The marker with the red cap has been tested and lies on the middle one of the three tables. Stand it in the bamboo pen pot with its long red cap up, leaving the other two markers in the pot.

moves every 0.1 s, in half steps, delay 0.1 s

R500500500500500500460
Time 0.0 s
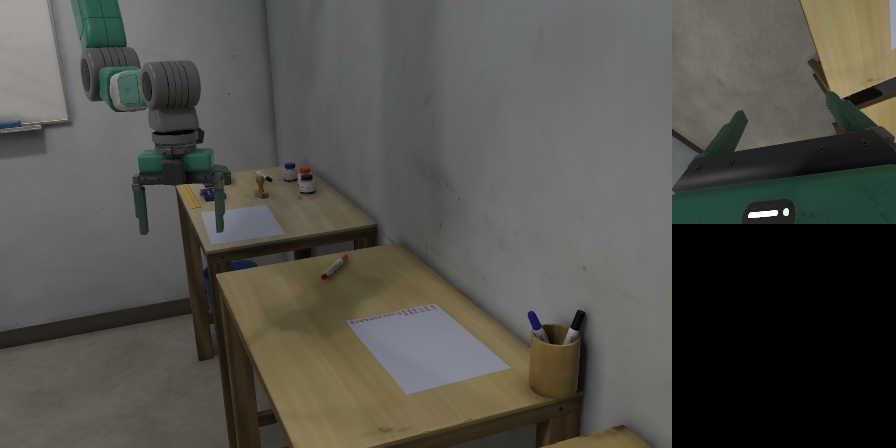C519 R434596511496600496600504506110e391540587

R506498514500500500460
R514498539497502501460
R525496566495504502480
R532496588494506504500
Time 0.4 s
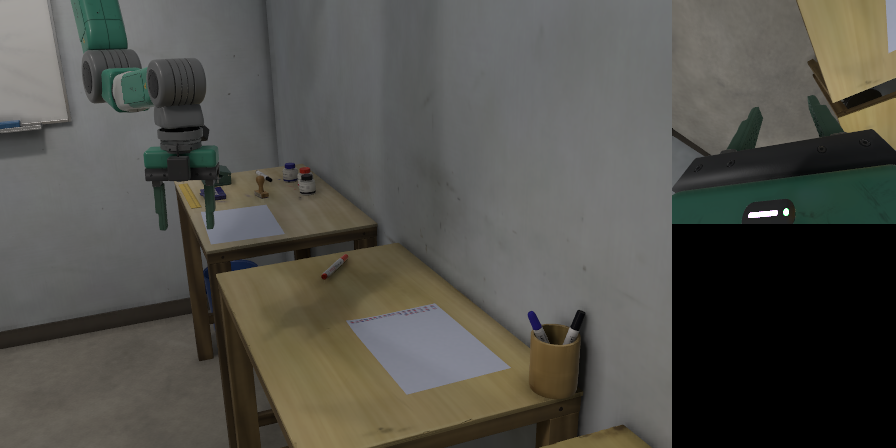C519 R437595518496600494600505504062e390543593

R539494600492508503500
R539494605492508503500
R538492607491508504500
R541492606489510504500
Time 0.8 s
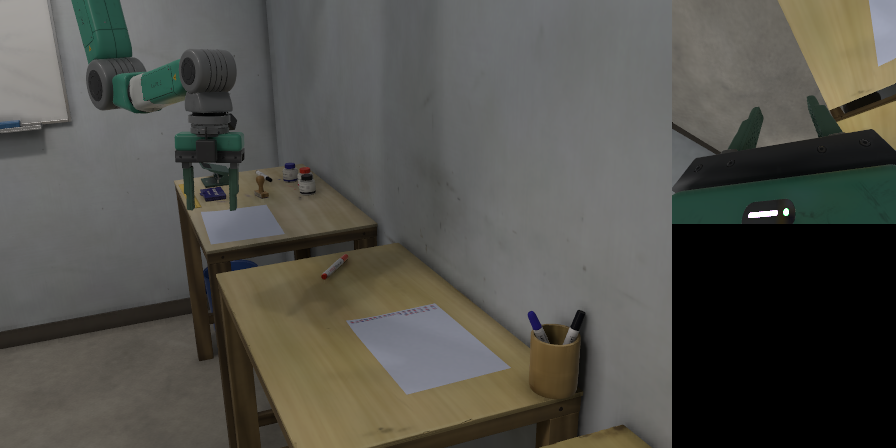C519 R445594539493599488600507498062e388548606

R541494606489510504500
R539494605489510504500
R540492603489510504500
R539492605487510503500
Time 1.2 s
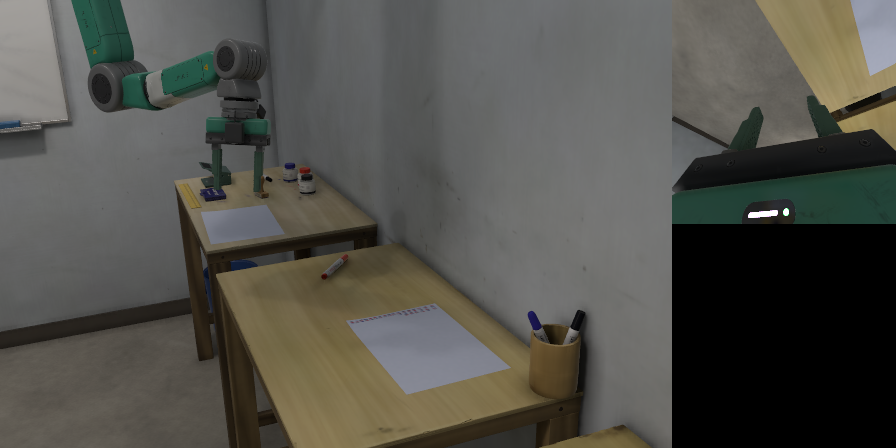C519 R453592561490597480599508490062e386550616

R539492605487510503500
R539492605487510503500
R540492603486512502500
R540494603486512502500
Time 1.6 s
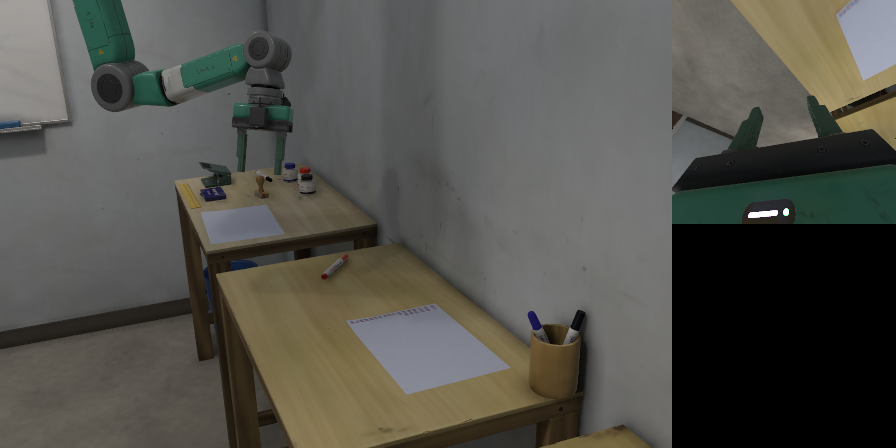C519 R461590583486595471598508482062e386550620

R535494594488510501500
R530492578491506500500
R524494564493506501500
R523494556493506501500e529494510
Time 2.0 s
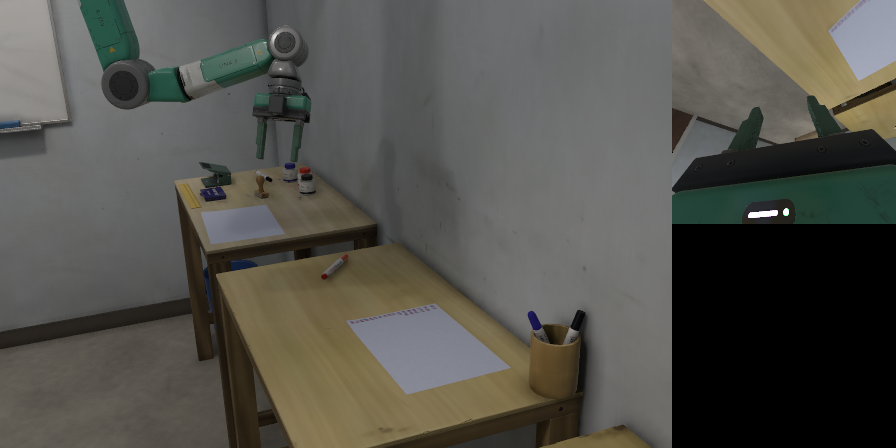C519 R467589598484592465597507476062e390550621

R520496548496504500500e525496526
R513498540497502501500e518496536
R512498533497504501500e515496537
R512496533496504500500e515496537
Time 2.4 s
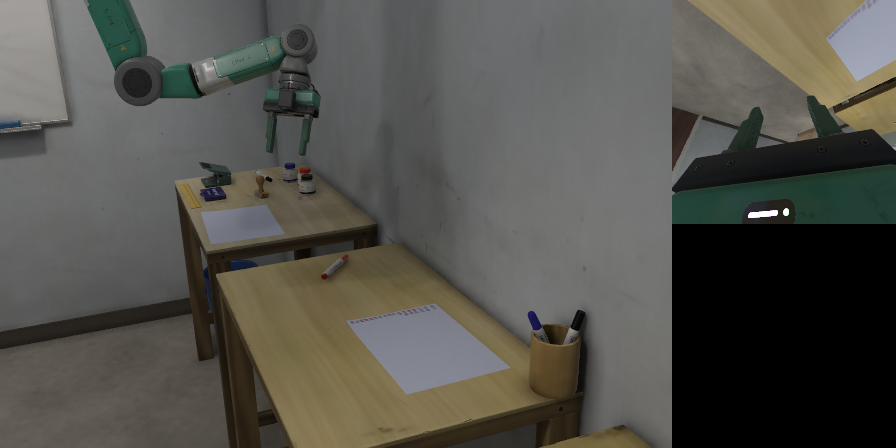C519 R471588608482591462596507472062e396548627

R513498536496502500500e515496537
R515496541495502502500e517494538
R526494564491506500500e530486556
R535492591488508501500e540478572
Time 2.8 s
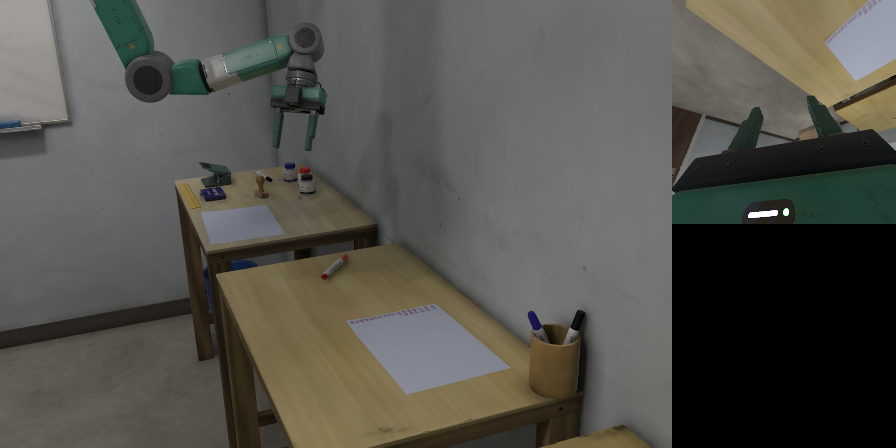C519 R474587617481589458595506469062e400547636

R537492608488508501500e546470577
R539490609487508500500e550464570
R540490607487506498500e553458565
R542490604489506499500
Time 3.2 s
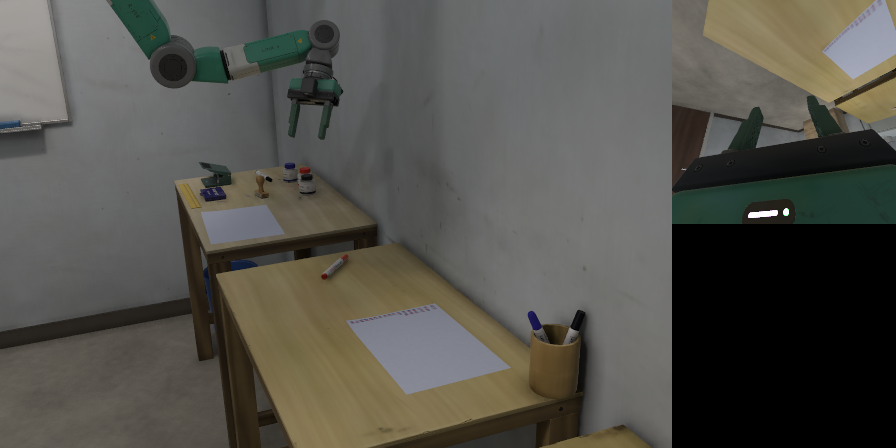C519 R482586639478585451593503463062e410540650

R540490603492506498500
R535490594494506499500
R528492577496504500500
R524494559
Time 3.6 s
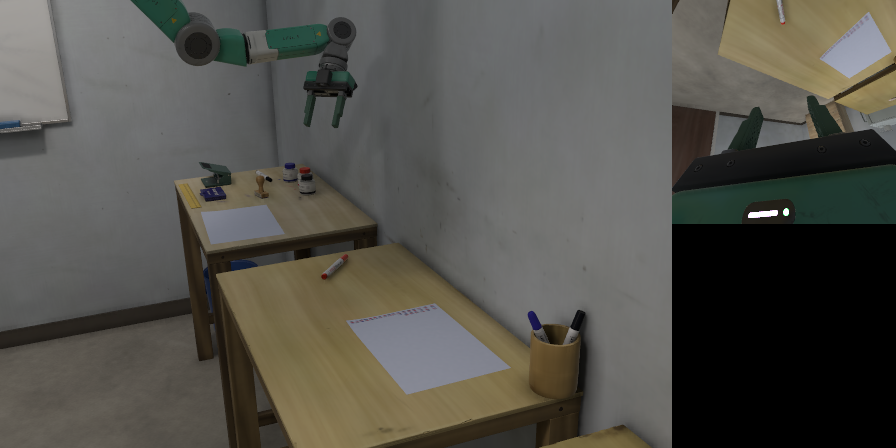C519 R490584659476582447591500459062e422528661

R515498537
R507500521
R503500508
hold
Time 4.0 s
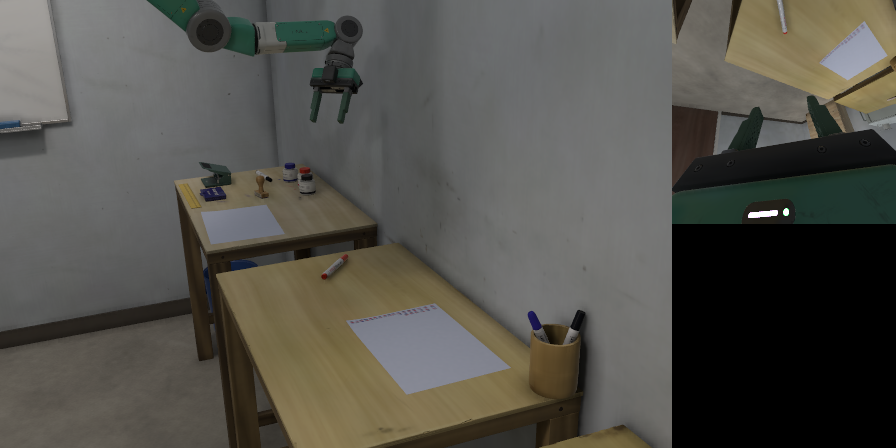C519 R492583664476582448591500459062e425524664

R502500501
hold
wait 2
R498506499
R500514500e497516501
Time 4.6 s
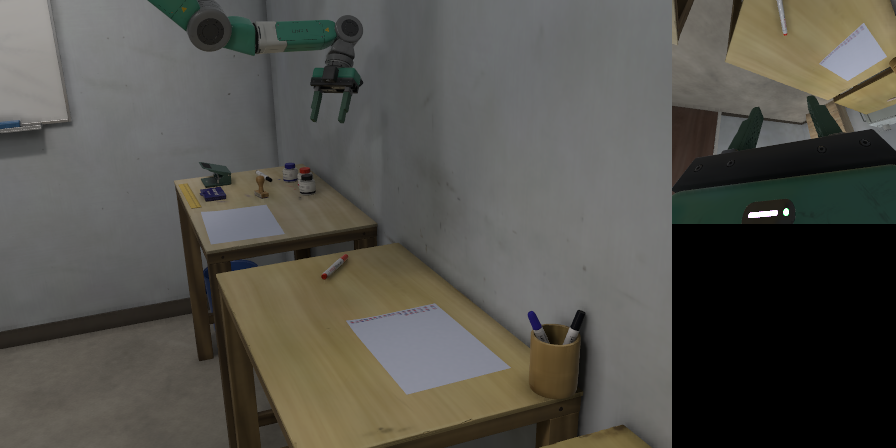C519 R492583664476582448591500459062e426524664

R500522500e496528503
R500530500e497536501
R500538500e498538499
R500548500e500542500
